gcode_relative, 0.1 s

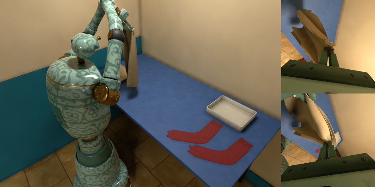R 480 37 1371, 51 -37 -78, 75 -26 61, 5. L 529 152 1334, 46 -47 -75, 77 -21 60, 8. Base. Camera -311 -941 1778, 53 60 -61, 73 -68 -4

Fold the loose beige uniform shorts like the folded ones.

T1 G91 G1 X0.0 Y0.0 Z0.0 A0.0 B0.0 C0.0 S0.0
T2 G91 G1 X0.0 Y0.0 Z0.0 A0.0 B0.0 C0.0 S4.0
